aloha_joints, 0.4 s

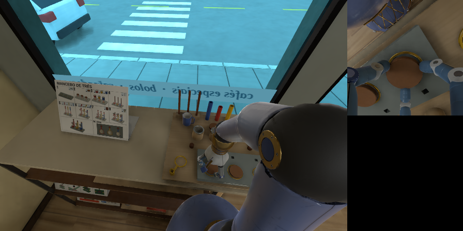R joints -47 6 -42 141 6 35 -24, 335 28 69, 0 0 -100, 91 40 0, 51, tips 0 -35 145, 29 17 145, -27 16 145. Torso joints 572. Base. Camera 20 161 698, 69 9 -72, 12 -99 0
[-0.816, 0.100, -0.735, 2.460, 0.112, 0.608, -0.424, 0.36, 0.000, -0.035, 0.145, 0.029, 0.017, 0.145, -0.027, 0.016, 0.145, 0.572, 0.000, 0.000, 0.000]

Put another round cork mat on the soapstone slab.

[-0.797, 0.153, -0.718, 2.453, 0.160, 0.585, -0.466, 0.26, 0.000, -0.012, 0.137, 0.001, 0.001, 0.132, -0.001, 0.000, 0.132, 0.572, 0.000, 0.000, 0.000]
